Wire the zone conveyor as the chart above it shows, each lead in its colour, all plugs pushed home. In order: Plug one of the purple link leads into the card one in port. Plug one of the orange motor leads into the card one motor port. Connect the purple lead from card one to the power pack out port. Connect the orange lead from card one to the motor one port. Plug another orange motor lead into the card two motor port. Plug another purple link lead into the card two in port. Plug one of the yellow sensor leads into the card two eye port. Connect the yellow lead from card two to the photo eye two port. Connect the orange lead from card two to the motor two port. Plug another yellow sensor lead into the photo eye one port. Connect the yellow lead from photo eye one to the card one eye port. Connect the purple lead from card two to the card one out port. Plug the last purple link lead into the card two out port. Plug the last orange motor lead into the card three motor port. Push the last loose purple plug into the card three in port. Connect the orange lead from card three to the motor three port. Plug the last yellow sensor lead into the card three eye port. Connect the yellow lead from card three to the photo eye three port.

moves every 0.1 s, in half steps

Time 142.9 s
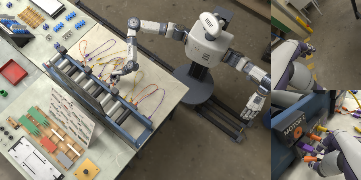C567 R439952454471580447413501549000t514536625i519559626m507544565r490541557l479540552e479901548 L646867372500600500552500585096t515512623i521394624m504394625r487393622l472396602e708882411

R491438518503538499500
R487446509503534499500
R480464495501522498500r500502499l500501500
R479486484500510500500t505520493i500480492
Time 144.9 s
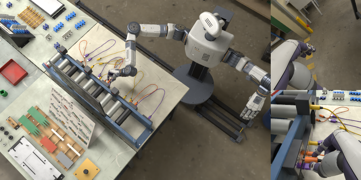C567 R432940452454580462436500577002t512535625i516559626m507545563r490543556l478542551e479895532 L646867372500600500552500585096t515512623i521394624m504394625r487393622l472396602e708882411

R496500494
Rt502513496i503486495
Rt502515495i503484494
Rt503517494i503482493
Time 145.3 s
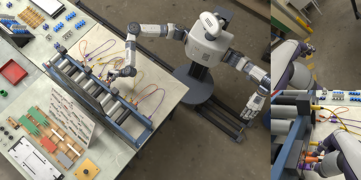C567 R432940452454580462437500578001t511536624i517559626m507545563r490543556l478542551e479894531 L646867372500600500552500585096t515512623i521394624m504394625r487393622l472396602e708882411

Rt503521492i503478491
Rt505529487i505470485
R500502496t505531486i505468483
R499502493
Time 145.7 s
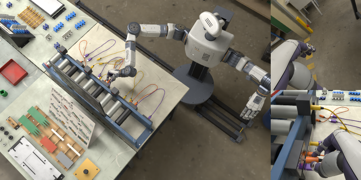C567 R432940452454580462437500578000t510537624i516559626m507545563r490543556l478542551e479894531 L646867372500600500552500585096t515512623i521394624m504394625r487393622l472396602e708882411

R499504493
R500504491t507530487
hold
R501502489
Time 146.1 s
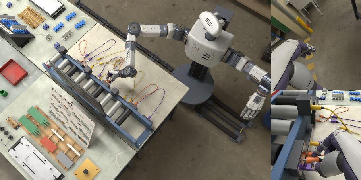C567 R431940452453580463437500578000t509538624i517559626m507545563r490543556l478542551e479894531 L646867372500600500552500585096t515512623i521394624m504394625r487393622l472396602e708882411

R499502488
R499504488
R500504487
hold
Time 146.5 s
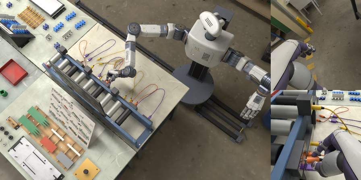C567 R431940451453580463438500578000t508538623i517559626m507545563r490543556l478542551e479894530 L646867372500600500552500585096t515512623i521394624m504394625r487393622l472396602e708882411

R500504487t509528487i505468484
R500504487
hold
hold
R501504485
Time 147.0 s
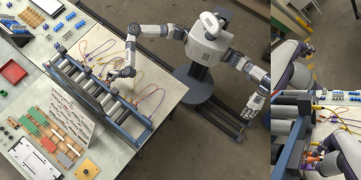C567 R431940451453580463438500578000t508539623i517559626m507545563r490543556l478542551e479894530 L647867372500600500552500585096t515512623i521394624m504394625r487393622l472396602e708882411

R504504482t511527488
R504504482498498499500
Rt509521490i504480488
R498500499t509515492i502489493
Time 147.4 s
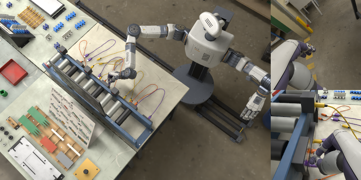C567 R432941448454580462437500578000t509552619i519539618m507545563r490543556l478542551e479894528 L646867371500600500552500585096t515512623i521394624m504394625r487393622l472396602e708882411

Rt506491506i497513508m500499511r500497510l501497508
hold
Ri498509505
Rt508500501i500501500
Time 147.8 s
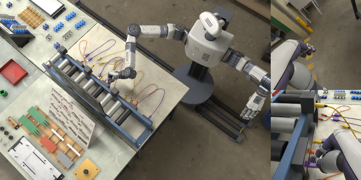C567 R431941448454580462437501578000t508548622i518546624m507543573r490540565l479539558e479894528 L646867372500600500552500585096t515512623i521394624m504394625r487393622l472396602e708882411

R501498503t508496501i499505500
Rt507488502i499513502
Rt506483502i498519503
R500500500t506483503i498519504
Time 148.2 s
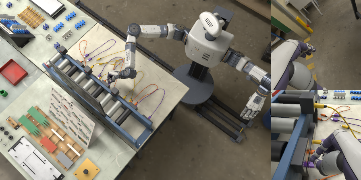C567 R432940449454580462437501578000t508546621i518546622m507544574r490540566l479539559e479894528 L646867372500600500552500585096t515512623i521394624m504394625r487393622l472396602e708882411

R503492504
R507484510
R510492520500498500500
R511512527499494502500t501499500
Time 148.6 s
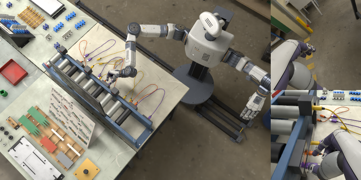C567 R433938450454580462437501578008t514530624i516564626m507544574r490540566l479539559e479894531 L646867372500600500552500585096t515512623i521394624m504394625r487393622l472396602e708882411

R506548529501490503500t501500500i499500500
R501576527502490501500
R497576516500492500500
R496558505
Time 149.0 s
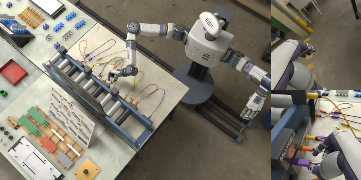C567 R433951456456580459432500573009t515530624i515564626m507544574r490540566l479539559e478899538 L646867372500600500552500585096t515512623i521394624m504394625r487393622l472396602e708882411

R498540499
R499528497
R499514497
hold
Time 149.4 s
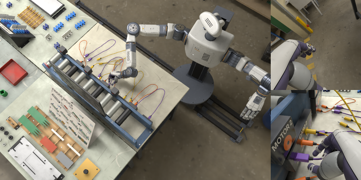C567 R433958456456580459431500573009t515530624i515564626m507544574r490540566l479539559e478901537 L646867372500600500552500585096t515512623i521394624m504394625r487393622l472396602e708882411

hold
hold
R500500500500502500500t500504500i500494500
R498500499500504500500
R499500497500504500500t500504500i501494500
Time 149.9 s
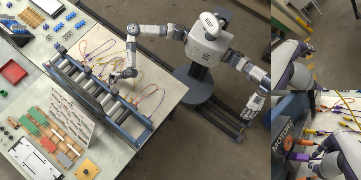C567 R433958456455580459433500574003t515533624i516559626m507544574r490540566l479539559e478901536 L646867372500600500552500585096t515512623i521394624m504394625r487393622l472396602e708882411

R501500498500504500500t500504500i501493499
R500500500500504500500i501493499
R498500499500504500500t500504500i500497500
R497500496500506500500t501500500i500499500
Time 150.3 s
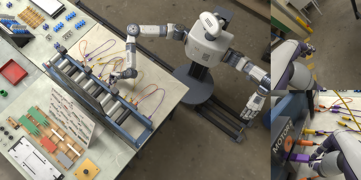C567 R433958455454580461435500576000t514536624i516555626m507544574r490540566l479539559e478901534 L646867372500600500552500585096t515512623i521394624m504394625r487393622l472396602e708882411

R498498495500506500500t501504499i501494498
R499498493500508500500t502508497i502490496m500500497r500500497l500500498
R499498493500512500500t502511496i502487495l501500497
R497498488500514500500m500500497r500500497
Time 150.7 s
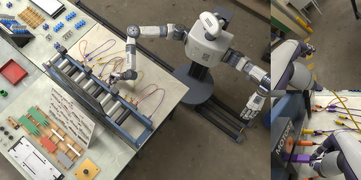C567 R433958455452580464440500580000t514538624i516554625m507544572r490540563l479539557e478901531 L646867372500600500552500585096t515512623i521394624m504394625r487393622l472396602e708882411

R492498483500514500500m500500497r500500497l501501497
R490498480499510502500m500500497
R489498477499506502500m500500497r500500497l500500498
Rt505508498m500500497r500501497l500500498
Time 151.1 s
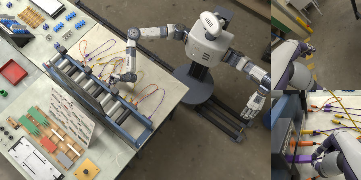C567 R432958454449580469447499585000t510541622i516556626m507544568r490540560l479540554e479901526 L647867372500600500552500585096t515512623i521394624m504394625r487393622l472396602e708882411

hold
Rm500500497r500501498l500501498
hold
R490498484t506506499m500500498r500501498
R494500493499500502500t506501500i502491497m500500501r500500501l500500501
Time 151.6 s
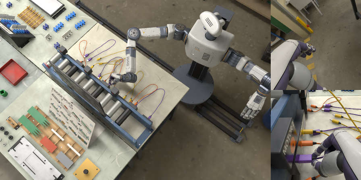C567 R432958454449580469447499585000t510542622i516557626m507544564r490542557l479541552e479901525 L647866372500600500552500585096t515512623i521394624m504394625r487393622l472396602e708882411

R499498502500500500500t505492502i500501499m500500502r500500504
R502488505t504487502i499509499m500500506r500497506l500499505
R508476506t504487501i499511499r500499507e500484509
R514464502496492505500t504489501
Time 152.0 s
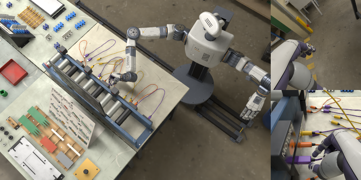C567 R433956454449580469447499585005t513532624i516561625m507544568r490540562l478540555e478900527 L646867371500600500552500585096t515512623i521394624m504394625r487393622l472396602e708882411

R520460494494482508500t501496500m499500502l500500502
R519478483490474511500t500499500i500500501m499500502
R515502472488470512500t500501500m500500502l500500502
R512538475490474511500t500501500i500499500m500500502
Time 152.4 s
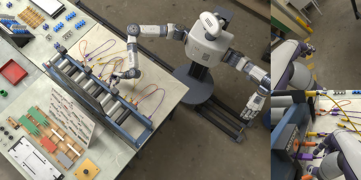C567 R437950451450574455433500575014t515526624i515567626m506544572r490540566l478540558e478899533 L646867372500600500552500585096t515512623i521394624m504394625r487393622l472396602e708882411

R510562483491480509500m500500502l501500501
R506558492493488506500
R501540498496494503500m500500501
R500520500
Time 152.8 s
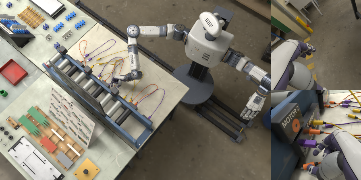C567 R439961448451570447426500567013t515527624i516565625m506544574r490540566l479540559e478903533 L646867372500600500552500585096t515512623i521394624m504394625r487393622l472396602e708882411

hold
Ri499501500
hold
R498502499i499501500
R497506496
R496514494
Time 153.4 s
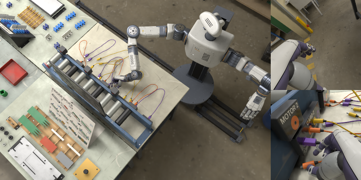C567 R438962448451569447426500567013t515527624i515566625m506544574r490540566l479540559e478904533 L646867372500600500552500585096t515512623i521394624m504394625r487393622l472396602e708882411

R493520492501500498500
R492524489
R496522489
R496518489
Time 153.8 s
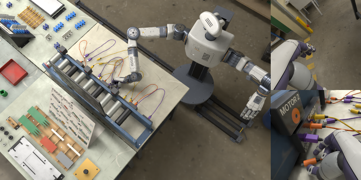C567 R438966446451570448426500568013t515527624i515567625m506544574r490540566l479540559e478905530 L647867372500600500552500585096t515512623i521394624m504394625r487393622l472396602e708882411

R494514493
R496506498
hold
Rt499501500i500501501
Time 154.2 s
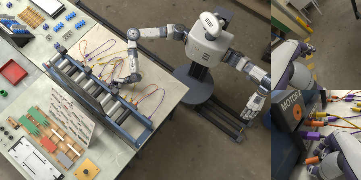C567 R437968445452570447426500567013t516527624i515566625m506544574r490540566l479540559e478906529 L646867372500600500552500585096t515512623i521394624m504394625r487393622l472396602e708882411

Rt499505500i500496500
R500502500
Rt499504500i500494500
Rt499504500
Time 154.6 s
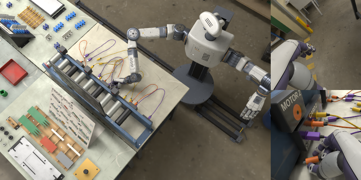C567 R437968445452570447426500567007t516531624i515563626m506544574r490540566l479540559e478906529 L646867372500600500552500585096t515512623i521394624m504394625r487393622l472396602e708882411

Rt499504500i500495500
R500504500t500502499i501497499
Rt500505498i501493498m500500499r500500499l500500499
R500502500t500511497i502488496m500500497r500500497l500500497
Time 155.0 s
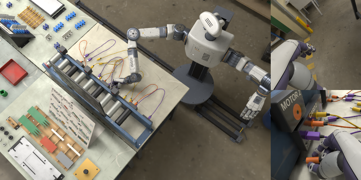C567 R437968445452570447426500567004t516532624i516559625m506544574r490540566l479540559e478906529 L646867372500600500552500585096t515512623i521394624m504394625r487393622l472396602e708882411

R500498500t500513497i502487496
R507496503t500512497m500500497r500500497l501500498
R515496505500498500500t500508498i501492498m500500497r500500497l501501498
R521496508500490500500t500505499i501495499m500500497l500500498
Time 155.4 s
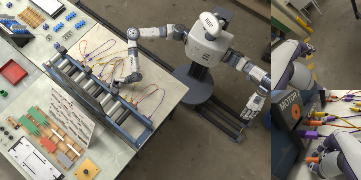C567 R439967446453570447425500566003t516533624i516558626m506544569r490540561l479540555e478906530 L646867372500600500552500585096t515512623i521394624m504394625r487393622l472396602e708882411

R523498508500482500500m500500497r500501497l500500498
R520500509500474500500t500506498i501494498m500500497l500501499
R518500509498470499500l500501499e502494547
R518502509498470499500
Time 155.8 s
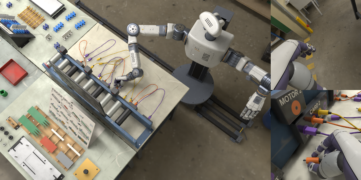C567 R444967447464570438414500551003t516533624i516558626m507544566r491541559l479541553e478905539 L646867372500600500552500585096t515512623i521394624m504394625r487393622l472396602e708882411

R519502507500474500500
R513502506500480500500
R507500503500488500500
R504500502500494500500
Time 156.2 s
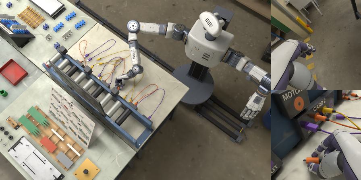C567 R447967448472570434408500540003t516533624i516558626m507544566r491541559l479541553e479905546 L646867372500600500552500585096t515512623i521394624m504394625r487393622l472396602e708882411

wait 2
Rm500500501r499500501l500500501
Rt500504499i500497499m500500502r499500502
Rt499499500i499503500m500498504l500500502
Rt499496500i499506500m500498505r500500502l501498504
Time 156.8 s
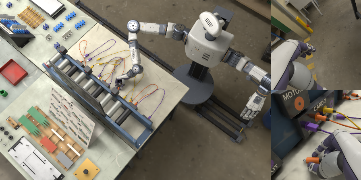C567 R447967448472570434408500539004t516533624i516559626m507544568r490541560l478541554e479905546 L646867372500600500552500585096t515512623i521394624m504394625r487393622l472396602e708882411

Rt499496500i499506500r500500502
Rm500500502r500500502l500499503
Ri500502500m500501502r500500502l500500502
Rr500500502
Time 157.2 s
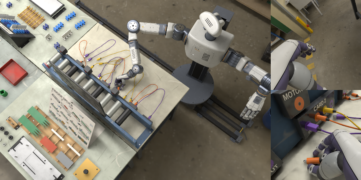C567 R447967448472570434408500539010t515529624i515565626m507543573r490541563l478539559e479905546 L646867372500600500552500585096t515512623i521394624m504394625r487393622l472396602e708882411

R500500500500498500500r500500502
R497500501504488500500m499501501
R496498503510476498500r500499501
R496498503512470497500r500499501
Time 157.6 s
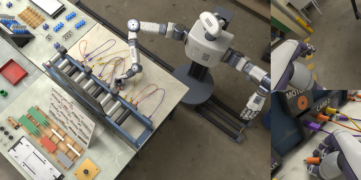C567 R447967448476572434406500533011t515528624i515566626m506543574r490541565l479539559e479905549 L646867372500600500552500585096t515512623i521394624m504394625r487393622l472396602e708882411

R496500505512468497500
R496502503512468497500
R496504503512470497500
R497504501508482497500
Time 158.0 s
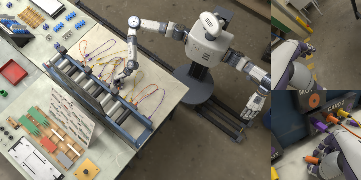C567 R447968449495579439400500508011t516529624i515566626m506544574r490540566l479539559e480905555 L646867372500600500552500585096t515512623i521394624m504394625r487393622l472396602e708882411

R499504502503494499500
hold
hold
R497502501500484500500t499504500i500495500
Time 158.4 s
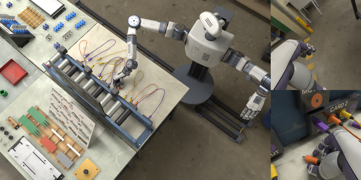C567 R447968449497579439400500505011t516529624i515565626m506544574r490540566l479539559e481904556 L646867372500600500552500585096t515512623i521394624m504394625r487393622l472396602e708882411

R495500502500472500500t499505500
R496500503500478500500i500494500
R497502501t499505500i500494500
R500504500t499500500i500498500
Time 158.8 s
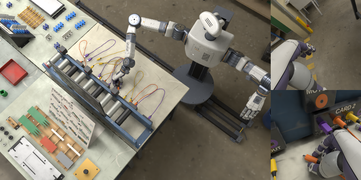C567 R446967449506579440400500491004t516533625i515561626m506544574r490540566l479539559e482905559 L646867372500600500552500585096t515512623i521394624m504394625r487393622l472396602e708882411

Rt500508497i501492497m500500499r500500499l500500499
R500506500t501516494i503484493m500500497r500500497l500500497
R500506500t502522492i504480491l501500497
Rt501521492m500500497r500500497
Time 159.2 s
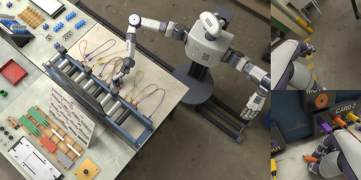C567 R446968449506579439400500491002t516534624i516558625m506544572r490540564l478539557e482905559 L646867372500600500552500585096t515512623i521394624m504394625r487393622l472396602e708882411

Rm500500497r500500497l501501498
R498500499m500500497l501501498
R498496499i501481492m501500497r500500497l500500498
R498484499m501500497l500500498
